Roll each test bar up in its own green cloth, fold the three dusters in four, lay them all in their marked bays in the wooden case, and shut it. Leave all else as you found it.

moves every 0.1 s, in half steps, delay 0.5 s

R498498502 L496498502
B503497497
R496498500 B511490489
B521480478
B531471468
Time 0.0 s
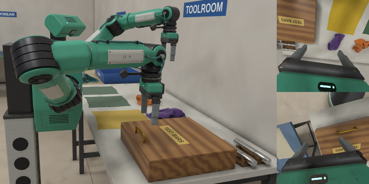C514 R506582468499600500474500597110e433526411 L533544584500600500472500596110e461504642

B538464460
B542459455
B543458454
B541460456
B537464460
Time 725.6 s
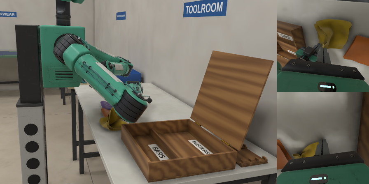C514 R489636580498600504528505404002e489576485 L470611588535591477478532592002e473573690

hold
R507492505 L500490502502500500500
R517480511498500500500 L500482504504500502500
R527470514 L500476504506500501500e513478493
R531464515e526480518 L502472504506500501500e513474491
R534458517498500500500 L503470506506498501500
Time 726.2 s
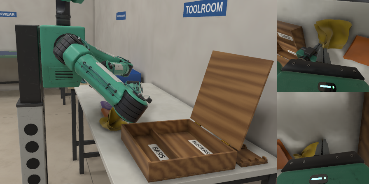C514 R489636581498600504528505404002e490576486 L470611587535591477478532592002e473573690

R538454519 L503468506508498501500
R540448523498500502500 L505466508508500503500
R545440526498502502500 L507464507508500503500
R549428532498502502500 L509462509508500503500e511468493
R551420536496500502500 L509458511510500503500e518444494
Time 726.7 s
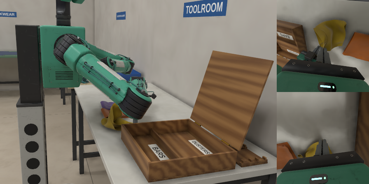C514 R495630584498600503528504404002e493574489 L471606588534592481478528593002e475569688

R554416537496500500500 L509456511510500505500e520424498
R556414539496502500500 L511456513510500505500e518414502
R554416539e539448551 L511456513510500505500e514418505
R550420538498502502500e536436545 L511456513509500505500e507436505
R547426536e532426539 L513454515506500503500e501438508
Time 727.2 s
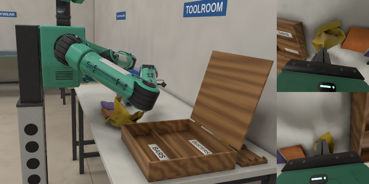C514 R508614590496600501527502404002e501568496 L474597590531594489476519595002e478562685

R545432534e525430538 L514454517506500503500e501432512
R545432534e519446536 L514452517508500501500e497438510
R543432532500502498500e518442543 L514452517508500501500e497454510
R543434532e515440537 L514454517506500503500e495452512
R541436532e512448541 L514454519506500503500e491438515
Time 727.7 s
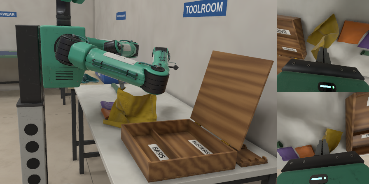C514 R523592600494600499526500403002e512555510 L477585593527596497476510596002e482542684

R539442533e510454543 L514454521e489448517
R539446533e508444541 L516456523504500502500e490466521
R537454535e506454546 L516462525
R535460537e504468548 L514468525
R536466539502502498500 L517472529
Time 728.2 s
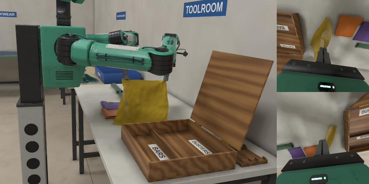C514 R535575609495600498525500403002e517538520 L482573597524597503475503597002e482526687

R538470541 L519474532
R540474543 L519476536
R538476545 L518478541
R534478547500500498500 L516480545e478480542
R528482548 L514482545e472464545
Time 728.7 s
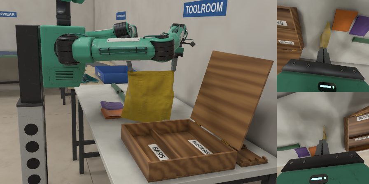C514 R546563618494600498525500403002e519525531 L487563604524597506475500597002e479516692

R518486545 L506486544e474474541
R508490541 L498492542
R500494540 L491496539
R494500541 L487500539
R490502543 L484504542
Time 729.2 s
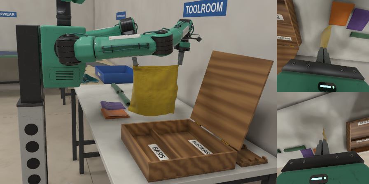C514 R556557630494600499524500403002e519521547 L494557614524597506475500597002e475513702

R488502545 L482504544
R488502545 L480504546
R488504543e488496549 L482506544
R488504541e486496545 L483506540
R489504535e488500543 L485506535502500502500
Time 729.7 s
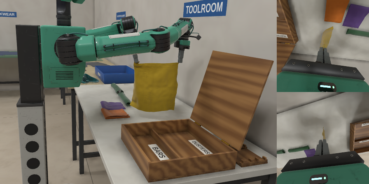C514 R557555641494600498524500403002e517519560 L494555626524597506475501597002e469510713

R492504527e489502535 L487504529
R494502521 L488502521
R497500510 L491502509
hold
hold
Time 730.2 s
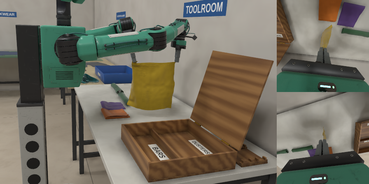C514 R554556653494600498524500403002e515518571 L491556638524597506475501597002e462512724

hold
hold
hold
hold
hold
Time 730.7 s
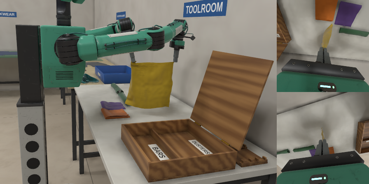C514 R553557658495600498524500403002e513518577 L490557642524597506475500597002e458513728

hold
hold
hold
hold
hold
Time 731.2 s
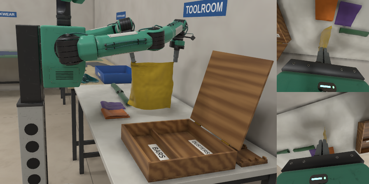C514 R553557658495600498524500403002e513518577 L490557642524597506475500597002e458513728

hold
hold
hold
hold
hold
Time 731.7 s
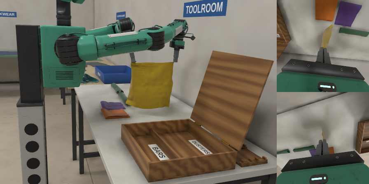C514 R553557658495600498524500403002e513518577 L490557642524597506475500597002e458513728

hold
hold
hold
hold
hold
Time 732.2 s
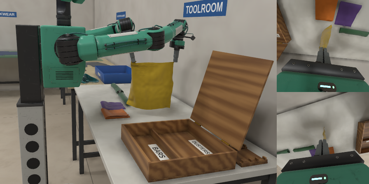C514 R553557658495600498524500403002e513518577 L490557642524597506475500597002e458513728

hold
hold
hold
hold
hold
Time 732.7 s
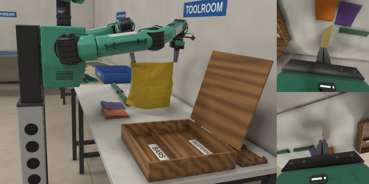C514 R553557658495600498524500403002e513518577 L490557642524597506475500597002e458513728

hold
hold
hold
hold
hold
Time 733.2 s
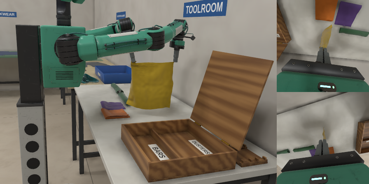C514 R553557658495600498524500403002e513518577 L490557642524597506475500597002e458513728

hold
hold
R503508492 L495510492
R507518489 L497518488
R509524485 L499526484
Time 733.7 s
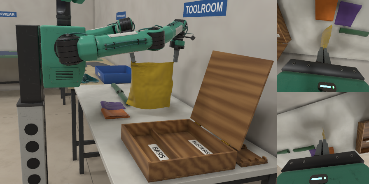C514 R553557658495600498524500403002e513518577 L490557642524597506475500597002e458513728

R510526481 L500528480
R510528473 L500528474
R507526465 L501528466
R508528457 L504530457
R512532453 L506532451
R514536451 L506538449e531516461
R511542449 L506544449
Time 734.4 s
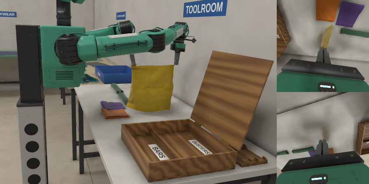C514 R554561656495600498524500403002e514521574 L491561640524597506475500597002e460515726

R511546449e510524455 L506546449
R511546449e508524455 L506548449
R510546453e507524461 L506546451
R510542457502500500500 L504544455
R510538459504500500500 L502540458502502502500
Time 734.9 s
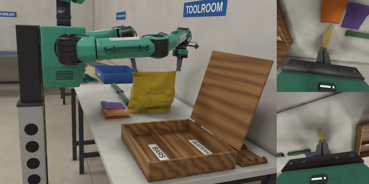C514 R557570645495600499524500403002e517526563 L493570629524597507475499597002e468519717

R508540459504500500500 L502540460
R509538461504500500500 L502540460502500504500
R509538461504500500500 L503540462502500504500
R509538461 L503540462504500502500
R509538461504500500500 L502542460
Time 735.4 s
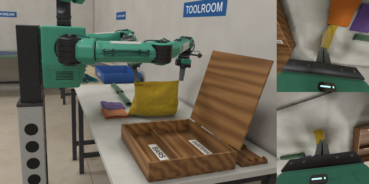C514 R560582633494600499524501403002e520532551 L496582617524597507475499597002e475525706

R509540461504500500500 L502542460502500502500
R509540461504500500500 L502540460502500504500
R507538463504500500500 L503540462502500502500
R507534465e496514474 L501538464e508520459
R507534465 L501536466500500502500
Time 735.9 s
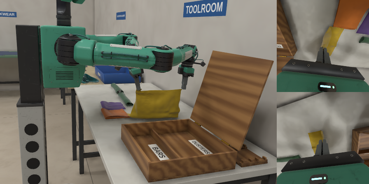C514 R563592623494600502524504403002e520539541 L499592607523597510475496597002e480530694

R507532467 L501534466
R505532467 L501534466
R505530469 L499532468
R506526475 L498528474
R504518482 L498520480
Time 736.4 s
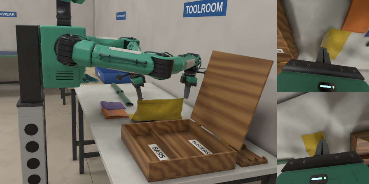C514 R565603613492600505524507403002e519545532 L501602597523597513475493597002e483536682

R501510490 L495512488
R498502496
hold
L492500499
hold
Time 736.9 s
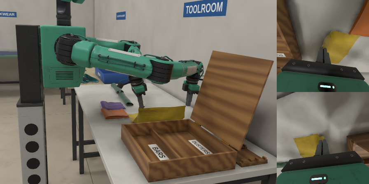C514 R567611605493600505524507403002e517548526 L503611589522597513475493596002e484541674

R495490509500500498500 L489492507498500500500
R490480519496500496500 L483482518496502500500
R485468529494500497500 L479472530492502501500
R483464536492500497500 L477468536490502499500e493484553
R483466540490500497500 L475470540490502499500
R481474540490500495500 L474476541490502499500
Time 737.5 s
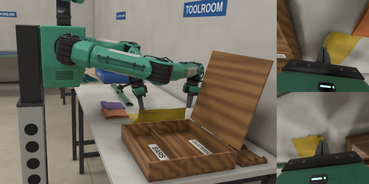C514 R567612604493600505524507403002e517549525 L504612588522597513475493596002e484542672

R479490538486500495500 L475492540486502499500
R479504538481500494500e506486564 L475506538482502498500
R480516542477500494500e500494572 L475520538478504496500
R480524542477500492500e499506580 L475526540476504496500
R480532542477500492500e496510585 L475532540476504496500
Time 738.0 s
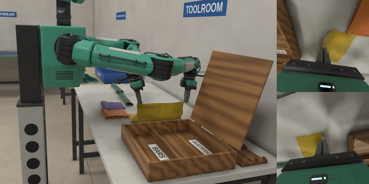C514 R564606611494600499525501403002e519545532 L500606596524597506476500597002e483539684

R481534540477500494500 L475536538478504496500
R483536538481500494500 L477538538480504496500
R483540538483498493500 L479542536482502496500e448536567
R483540538486498495500 L479542536486502497500
R485538537488500495500 L479540536488502499500
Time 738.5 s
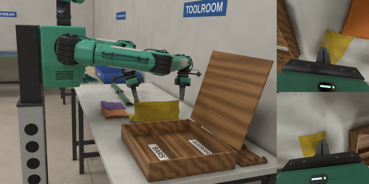C514 R559608621499598482524483405002e519543548 L496608606528595490478517596002e476544704

R487534535490500495500 L481536534488502499500
R487530533492500497500 L483530532490502499500
R489522531494500497500 L483524530492502499500
R490514527494500497500 L484516526494502499500
R490510525 L484512524494502501500
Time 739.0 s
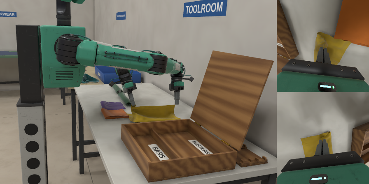C514 R555618632503594465524466409002e516547567 L492618617532591473481534592002e463553723

R490510523496498498500 L486510521496502500500
R492512521 L486512521e476496522
R492516521 L486516521e478498518
R494518519 L487518517e479502516
R493518515 L489520513e485504511
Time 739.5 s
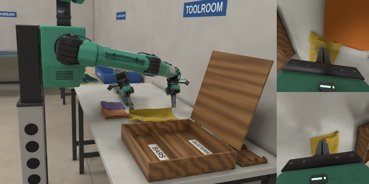C514 R553625641505591458523458412002e509552583 L489625626534588466483541589002e450559734

R495512509 L491514507
hold
hold
hold
hold
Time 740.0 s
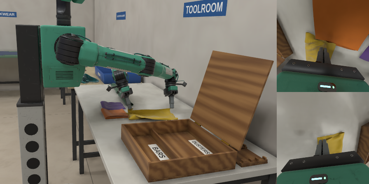C514 R551629648505590456523456413002e503554593 L487629633534587464483543589002e444559739

R499502492 L492504501
R501504488 L490506505
R501506486 L489508509
R501506486 L487510509
R499506488 L487510507
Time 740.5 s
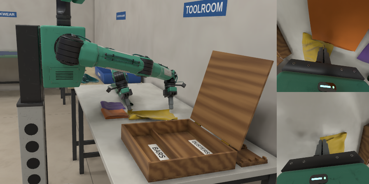C514 R550630650506590456523456413002e502556596 L486630635534587464483543589002e443559740

R499506488 L488508505
hold
hold
hold
R500498496500500500506 L492502497500500502510
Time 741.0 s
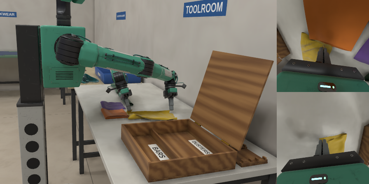C514 R551632648506590456523456413002e503556594 L486632637534587464483543589002e440559742

R500498496500500500510
L496500498
L498498500500502500500
R496500500 L498498504
R495498507 L497498508
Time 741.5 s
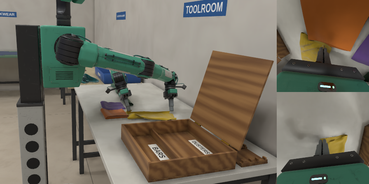C514 R551633647506590456523456413002e503557593 L485633638534587464483543589002e439560743

R493496515 L495496514
R492494521 L496496518
R494494519 L496494518
R493490515502500500504 L495490514500500500504
R495478509506500501500 L497478512506498501500e503474506
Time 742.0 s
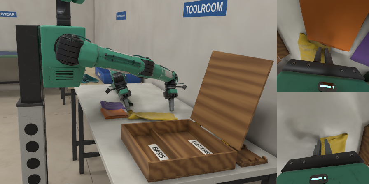C514 R551633647506590456523456413012e503557593 L484633639533587464484543589012e438559743

R496464504512500503504 L501464508512498503504e518464500
R498454500518500502500 L505456506516498505500e529460491
R496450500520502504500 L507454505521500506500
R496458498516510503500 L506460501516508505500
R496470496512520499503e516484476 L508472495512518505503
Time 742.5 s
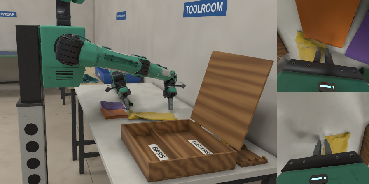C514 R550632653505590456523456413016e498557600 L484632644533587464484543589016e434557747

R497478490510524495500e518486476 L511480491510524505500
R500480482510526495500 L517480484509526505500
R502480474510528495500 L522480480510528505500
R503482472510530495503 L524480476510530505503
R503484470510530495500 L524484474510532505500
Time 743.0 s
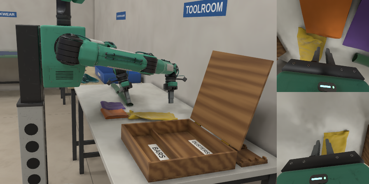C514 R550621654502595469521470407020e507551589 L485621646530592476483530594020e441547745

R503486470510532495500 L524486474510532505500e545472460
R503486468512532495500 L526488472512532505500
R503488468512532495503 L524488472512532505503
R503490468509532493500 L522490474512532505500
R501492472509532493500 L520492478510532505500
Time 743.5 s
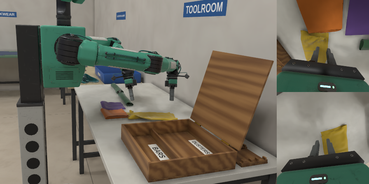C514 R550616649500597477496477403026e512548577 L490616642519596478506521598026e450539739

R502494478512530495500 L517494482510530505500
R500496480510530495500e505500467 L513496485510530505500
R500498482506532497500 L509498485508532501500
R499498484504532498503 L507500487506534499503
R497502484504534500500 L507502489504534500500
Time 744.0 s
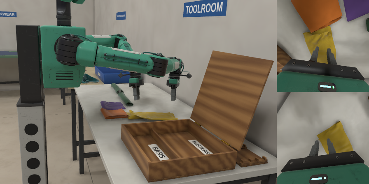C514 R552613642500599487466488407029e517549562 L497613636509598484534512593029e461533728

R497500486504536500500 L507502489504534500500e514494479
R499502486502538500500 L507502489504536498500
R497504486502538500500 L505502490504538498500
R495504486504536500500 L505504491506538497500
R497504486504536500500 L505504491506536497503
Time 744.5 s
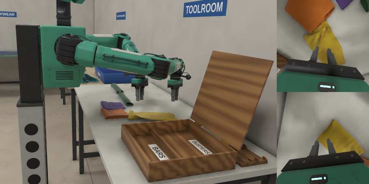C514 R552613636501600494440496420029e518549553 L501613632502600491560506580032e467531720

R497504488502536500503 L503506492504536500500
R495504490502534500500 L503506494504534500500
R495504490502532498500 L503504494504532498500
R497504490502530498500 L503504494504530498500
R497502490502526500500e499502492 L503504494504526500500e509498485
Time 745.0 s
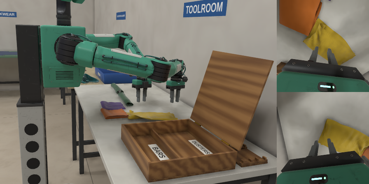C514 R552614633500600497416498445032e518552548 L503614629500600494584503555032e471530715

R497502492502522500500 L502502496502524500500
R497502494502520500500 L502500496502520500500
R496502496502516500500 L500500496502514500500
L500500498502508498500
R498498498500502500500
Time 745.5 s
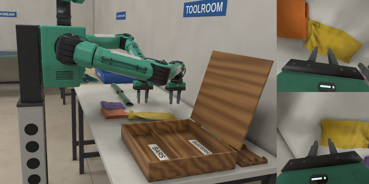C514 R552616630500600498403500474035e517554544 L505616627500600498597501526035e473531711

L498498500500500500500
hold
hold
R502496500 L494500505500508500500
R504496502 L491502509500516498497
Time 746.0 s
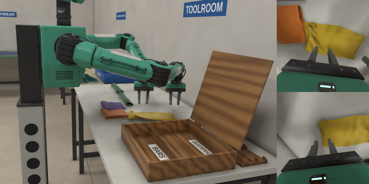C514 R551617629500600500401500489035e517555542 L506617626500600500599500510035e474530708

R506494503 L487504513498522498500
R508494503 L485504515498526500500
R508494503 L483504516500530500500
R506494501 L483504516500532498496e491498515
L485504517498532498500e489498517
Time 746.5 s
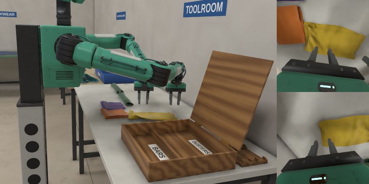C514 R552616629500600500401500489035e517555542 L506617626500600500600500508035e474530708

L483504518498534498500e489498517
L483504518500536498500
L482506518500536498496
L482508518500536500500
L483506518498536500500
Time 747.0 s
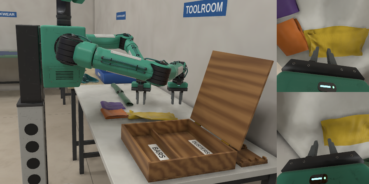C514 R554616629500600500401500489035e518554544 L502618630501600499599499483028e472530713

L483508514498534500500
L485508513500532498497
L485510511500532498500
L485512509498534498500
L485514511498536498500
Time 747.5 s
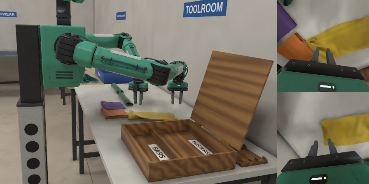C514 R554615629500600500401500489035e517554544 L498620635501600498588498452024e468530718

L485516511500536496500e495502507
L485520509500536496500
L485520509498536498497
L485518507498532498500
L487516507500528498500
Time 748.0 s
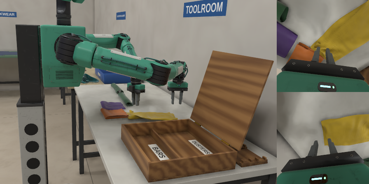C514 R554615629500600500401500489035e517554544 L494623639501600496568496427021e466531722

L489514507500524498500
L492510505500518498500
L494504501500510498500
hold
hold
